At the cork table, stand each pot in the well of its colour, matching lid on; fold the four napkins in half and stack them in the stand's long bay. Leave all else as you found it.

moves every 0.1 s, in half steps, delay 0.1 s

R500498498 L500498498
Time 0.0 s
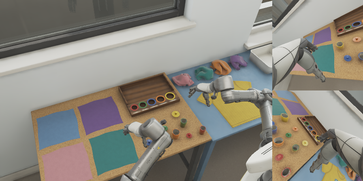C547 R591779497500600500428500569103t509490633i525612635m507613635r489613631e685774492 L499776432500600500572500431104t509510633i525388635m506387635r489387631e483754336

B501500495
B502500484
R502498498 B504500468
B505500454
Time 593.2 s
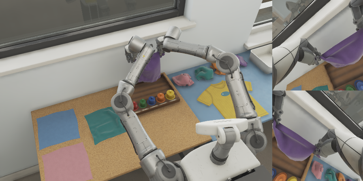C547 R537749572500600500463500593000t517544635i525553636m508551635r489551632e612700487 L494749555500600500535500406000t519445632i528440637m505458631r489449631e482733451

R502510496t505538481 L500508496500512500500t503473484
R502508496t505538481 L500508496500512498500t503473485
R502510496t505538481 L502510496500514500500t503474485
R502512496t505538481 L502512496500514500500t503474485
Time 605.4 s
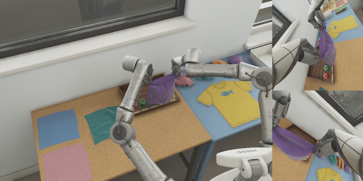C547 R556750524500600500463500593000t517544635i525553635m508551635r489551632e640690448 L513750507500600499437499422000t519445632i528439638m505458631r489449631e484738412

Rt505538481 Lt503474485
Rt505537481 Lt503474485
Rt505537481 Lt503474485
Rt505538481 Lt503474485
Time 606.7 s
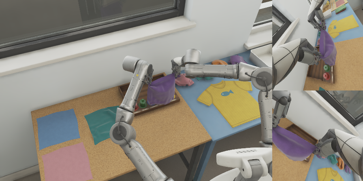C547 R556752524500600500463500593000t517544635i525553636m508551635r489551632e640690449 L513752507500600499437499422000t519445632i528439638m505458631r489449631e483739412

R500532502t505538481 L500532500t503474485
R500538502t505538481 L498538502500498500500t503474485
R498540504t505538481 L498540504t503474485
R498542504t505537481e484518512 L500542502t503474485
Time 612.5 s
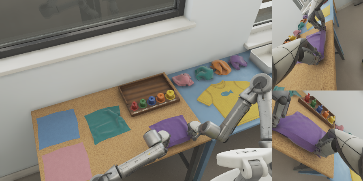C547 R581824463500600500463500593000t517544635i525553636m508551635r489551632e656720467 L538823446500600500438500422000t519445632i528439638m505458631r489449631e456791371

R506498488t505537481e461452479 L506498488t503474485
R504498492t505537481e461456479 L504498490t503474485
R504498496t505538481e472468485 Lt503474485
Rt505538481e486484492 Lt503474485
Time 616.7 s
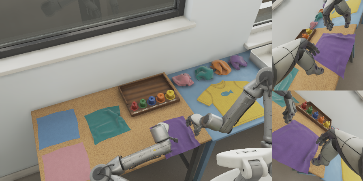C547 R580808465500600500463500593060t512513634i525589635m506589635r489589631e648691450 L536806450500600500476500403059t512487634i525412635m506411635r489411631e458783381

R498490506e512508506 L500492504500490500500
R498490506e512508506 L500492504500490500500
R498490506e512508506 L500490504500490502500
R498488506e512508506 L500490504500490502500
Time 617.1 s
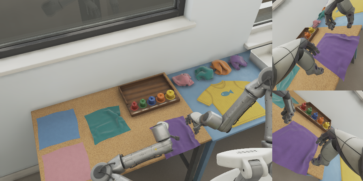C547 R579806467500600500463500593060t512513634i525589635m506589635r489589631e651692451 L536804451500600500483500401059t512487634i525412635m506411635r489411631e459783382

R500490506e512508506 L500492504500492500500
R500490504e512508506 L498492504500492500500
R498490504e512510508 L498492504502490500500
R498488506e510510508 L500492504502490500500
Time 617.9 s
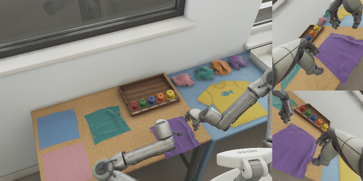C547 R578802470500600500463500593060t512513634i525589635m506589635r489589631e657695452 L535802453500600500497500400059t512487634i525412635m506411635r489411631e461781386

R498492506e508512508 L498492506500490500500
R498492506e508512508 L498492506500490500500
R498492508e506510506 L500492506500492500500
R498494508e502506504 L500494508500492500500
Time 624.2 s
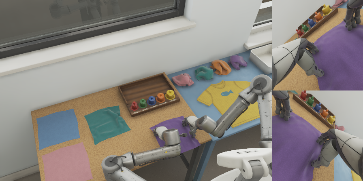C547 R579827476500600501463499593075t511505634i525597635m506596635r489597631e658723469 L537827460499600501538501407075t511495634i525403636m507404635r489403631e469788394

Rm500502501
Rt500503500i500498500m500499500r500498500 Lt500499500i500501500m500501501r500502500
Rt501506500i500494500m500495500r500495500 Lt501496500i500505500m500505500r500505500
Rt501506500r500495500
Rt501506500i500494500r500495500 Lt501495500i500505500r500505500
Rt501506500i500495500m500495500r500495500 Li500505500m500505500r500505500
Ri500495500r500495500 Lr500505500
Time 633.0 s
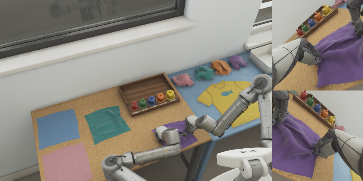C547 R579826476500600500463500593000t518547633i526555636m506556632r489551631e658722468 L537826460500600500537500407000t518452634i523437633m506446636r489444632e469787395

R502480498t503529485m500497499 L500478498t504466482
R500478500t503529485 L498478498t504466482
R500478500t503529485 L498478498t504466482
R502478498t503528485 L500478498t504466482
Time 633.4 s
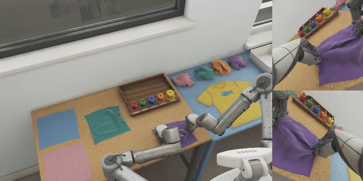C547 R579822476500600500463500593000t518548633i526556636m506553631r489551631e660719467 L537822460500600500537501407000t518452634i523437633m506446636r489444632e468785395

R502476498t503528485e500480490 L500476498t504466482
R502476500t503528485 L500478498t504466482
R502480500t503528485 L500480498t504466482
R502482498t503528485 L500482498498502500500t504466482
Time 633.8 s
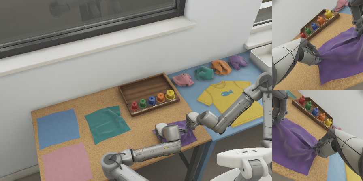C547 R579817476500600500463500593000t518548633i526556636m506553631r489551631e661715465 L537817460500600501537501407000t518452634i523437633m506446636r489444632e468783396

R502486498t503528485 L500484498t504466482
R500490498t503528485 L498488500500500500500t504466482
R500492498t503528485 Lt504466482
Rt503528485 L500496498t504466482
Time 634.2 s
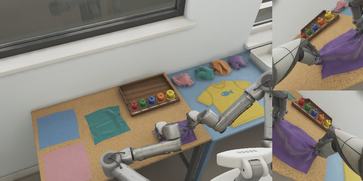C547 R579815476500600500463500593000t518548633i526556636m506553631r489551631e662713464 L536815460500600500537500407000t518452634i523437633m506446636r489444632e468781396

Rt503528485 Lt504466482
Rt503528485 Lt504466482
Rt503528485 Lt504466482
Rt503528485 Lt504466482
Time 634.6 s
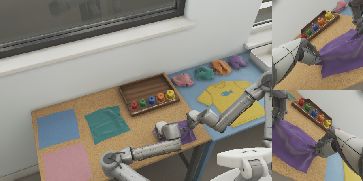C547 R579814476500600500463500593000t518548633i526556636m506553631r489551631e662712463 L537815460500600500537500407000t518452634i523437633m506446636r489444632e468780396

Rt503528485 Lt504466482
Rt503528485 Lt504466482
Rt503528485 Lt504466482
Rt503528485 Lt504466482
Rt503528485 Lt504466482
Rt503528485 Lt504466482
Rt503528485 Lt504466482
Rt503528485 Lt504466482
Rt503528485 Lt504466482
Rt503528485 Lt504466482
Rt503528485 Lt504466482
Rt503528485 Lt504466482
Rt503528485 Lt504466482
Rt503528485 Lt504466482
Rt503528485 Lt504466482
Rt503528485 Lt504466482
Rt503528485 Lt504466482
Rt503528485 Lt504466482
Rt503528485 Lt504466482
Rt503528485 Lt504466482
Rt503528485 Lt504466482
Rt503528485 Lt504466482
Rt503528485 Lt504466482
Rt503528485 Lt504466482
Rt503528485 Lt504466482
Rt503528485 Lt504466482
Rt503528485 Lt504466482
Rt503528485 Lt504466482
Rt503528485 Lt504466482
Rt503528485 Lt504466482
Rt503528485 Lt504466482
Rt503528485 Lt504466482
R500492500t503528485 L500492498t504466482
R500486500t503528485 L500486498t504466482
R500478498t503528485 L500478498t504466482
R500472496t503528485 L500470498t504466482
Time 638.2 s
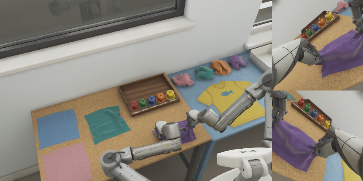C547 R579813476500600500463500593000t518548633i526556636m506553631r489551631e662712463 L536813460500600500537500407000t518452634i523437633m506446636r489444632e468780396

R502462498t503528485e504470482 L500462498t504466482e498472506
R500452500t503528485 L500454500t504466482e496464506
R500448500t503528485 L500448500t504466482e492448504
R500448498t503528485 L500446500t504466482e494436504
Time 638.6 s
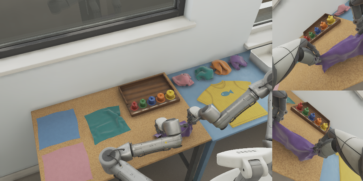C547 R579804477500600500463500593000t518548633i526556636m506553631r489551631e664705459 L536804460500600500537500407000t518452634i523437633m506446636r489444632e467774398

R498446502t503528485 L498446502500500498500t504466482e494444500
R496446506502502500500t503528485 L498446504t504466482
R494450508t503528485 L494450508t504466482
R492450512t503528485 L492450512t504466482
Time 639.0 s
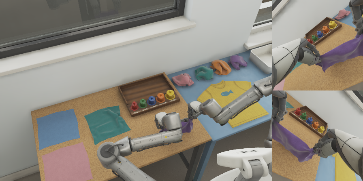C547 R579793478500600500464500593000t518548632i526556636m506553631r489551631e666698453 L536793461501600500537500407000t518452634i523437633m506446636r489444632e466762398

R490452516t503528485 L490452516t504466482e500452498
R490454518t503528485 L490454518t504466482e500442496
R489456522t503528485 L489454522t504466482e502456498
R487456526t503528485 L487456526t504466482e502472500
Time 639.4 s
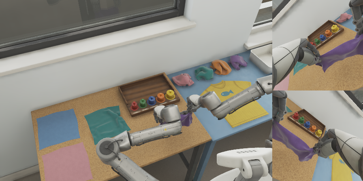C547 R577783482500600500464500593000t518548632i526556636m506553631r489551631e667693449 L534783465500600500537499407000t518452634i523437633m506446636r489444632e466752398

R485460528t503528485 L485460528t504466482e504478502
R483462530t503528485 L485462530t504466482
R483466532t503528485 L483466532t504466482
R483470532t503528485 L483470532t504466482
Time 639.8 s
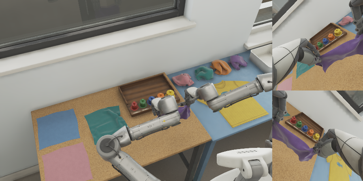C547 R573774490500600500464500593000t518548632i526556636m506553631r489551631e664690447 L530774473501600499537499407000t518452634i523437633m506446636r489444632e468746399

R483474534t503528485e474496503 L481474534t504466482
R481478536t503528485e472498505 L481478536t504466482
R481482540502500500500t503528485e470504509 L479482539t504466482
R481486542t503528485 L479486541t504466482
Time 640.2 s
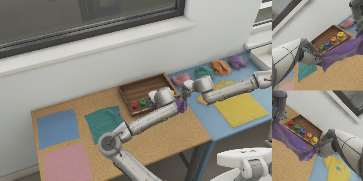C547 R569770497500600500464500593000t518548632i526556636m506553631r489551631e661689447 L526770480501600499537499407000t518452634i523437633m506446636r489444632e469744400

R479490543t503528485 L479490545t504466482
R477494543t503528485 L479494545t504466482
R477496545t503528485 L477496545t504466482
R477496545t503528485 L477496545t504466482
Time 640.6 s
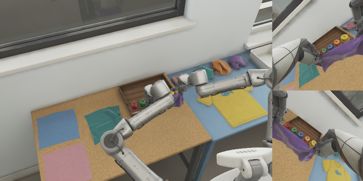C547 R564768507500600500464500593000t518548632i526556636m506553631r489551631e655691449 L521768490501600499537499407000t518452634i523437633m506446636r489444632e472744403

R479496543t503528485e464518515 L479496543t504466482
R481496540t503528485e464516513 L479496539t504466482
R483494532t503528485 L483496532t504466482e514514516
R487496526t503528485 L487496526t504466482
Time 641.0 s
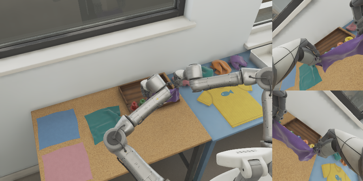C547 R559768517500600500463500593000t518548632i526556636m506553631r489551631e648694452 L516768500501600499537499407000t518452634i523437633m506446636r489444632e475744406

R492498518t503528485 L492498518t504466482
R496496510t503528485 L496498510502500502500t504466482
R498496504t503528485 Lt504466482
Rt503528485 L500496498t504466482
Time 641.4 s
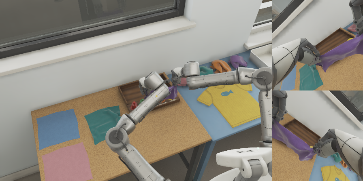C547 R557768520500600500464500593000t518548632i526556636m506553631r489551631e645696454 L514768504500600500537500407000t518452634i523437633m506446636r489444632e477745408

Rt503528485 Lt504466482
Rt503528485 Lt504466482
Rt503528485 Lt504466482
Rt503528485 Lt504466482
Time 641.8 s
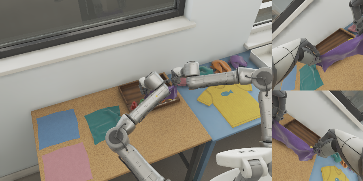C547 R557768521500600501464499593000t518548632i526556636m506553631r489551631e644696454 L514768504500600500537500407000t518452634i523437633m506446636r489444632e477745408

Rt503528485 Lt504466482
Rt503528485 Lt504466482
Rt503528485 Lt504466482
Rt503528485 Lt504466482
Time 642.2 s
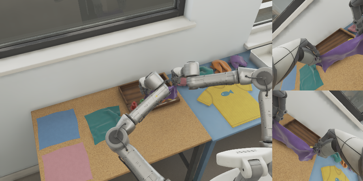C547 R557768521500600501464499593000t518548632i526556636m506553631r489551631e645696454 L514768504500600500537500407000t518452634i523437633m506446636r489444632e477745408

Rt503528485 Lt504466482
Rt503528485 Lt504466482
Rt503528485 Lt504466482
Rt503528485 Lt504466482 B504500500
Rt503528485 Lt504466482 B513500500
Rt503528485 Lt504466482 B524500500
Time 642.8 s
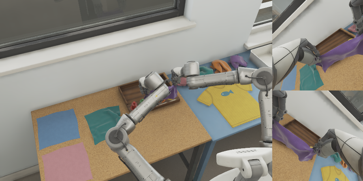C547 R557767521500600501464499593000t518548632i526556636m506553631r489551631e644696455 L514767504500600500537500407000t518452634i523437633m506446636r489444632e477745408

Rt503528485 Lt504466482 B533500500
Rt503528485 Lt504466482 B540500500
Rt503528485 Lt504466482 B543500500
R502496496500500500500t503528485 Lt504466482 B543500500
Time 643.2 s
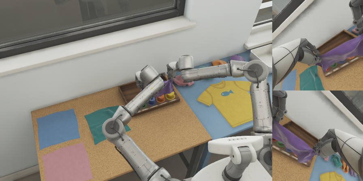C547 R551768536500600501464500593000t518548632i526556636m506553631r489551631e639697467 L508768519500600500537500407000t518452634i523437633m506446636r489444632e472745421

Rt503528485 Lt504466482 B540500500
Rt503528485 Lt504466482 B534500500
Rt503528485 Lt504466482 B525500500
Rt503528485 Lt504466482 B514500500
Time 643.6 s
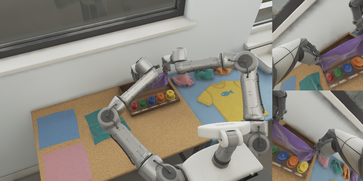C547 R545768551500600500464500593000t518548632i526556636m506553631r489551631e633696483 L502768534500600500537500407000t518452634i523437633m506446636r489444632e466745437

R504494492t503528485 Lt504466482
Rt503528485 Lt504466482
Rt503528485 Lt504466482
Rt503528485 Lt504466482
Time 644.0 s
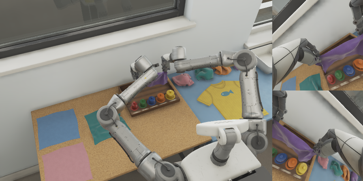C547 R545767552500600501464499593000t518548632i526556636m506553631r489551631e632696486 L502767535500600500537500407000t518452634i523437633m506446636r489444632e464745440

Rt503528485 Lt504466482
Rt503528485 Lt504466482
Rt503528485 Lt504466482
Rt503528485 Lt504466482
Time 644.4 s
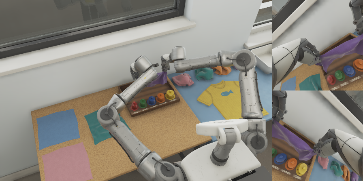C547 R545768553500600500464500593000t518548632i526556636m506553631r489551631e632696486 L502768536500600500537500407000t518452634i523437633m506446636r489444632e464745440

Rt503528485 Lt504466482
Rt503528485 Lt504466482
Rt503528485 Lt504466482
Rt503528485 Lt504466482
